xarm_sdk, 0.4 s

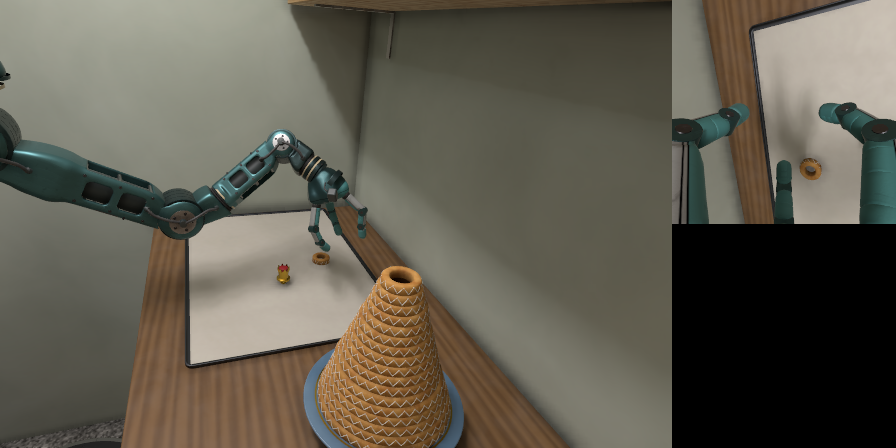R 635 -317 154, 15 -35 -93, -38 84 -38, 82, tips 0 -49 153, 43 25 153, -43 25 152. Base. Camera -3 -859 583, 68 60 -43, 68 -73 7
arm.set_servo_cartesian([635.0, -317.5, 154.4, -157.8, -0.1, -155.8])
arm.set_gripper_position(469)
arm.move_thumb(0.0, -49.0, 152.7)
arm.move_index(42.6, 24.6, 152.9)
arm.move_middle(-42.6, 24.6, 152.5)
base.move(0.0, 0.0, 0.0)

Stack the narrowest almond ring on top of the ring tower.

arm.set_servo_cartesian([683.6, -243.0, 100.0, -158.0, 0.0, -153.6])
arm.set_gripper_position(468)
arm.move_thumb(0.0, -49.4, 152.7)
arm.move_index(42.2, 24.9, 152.9)
arm.move_middle(-43.0, 25.1, 152.9)
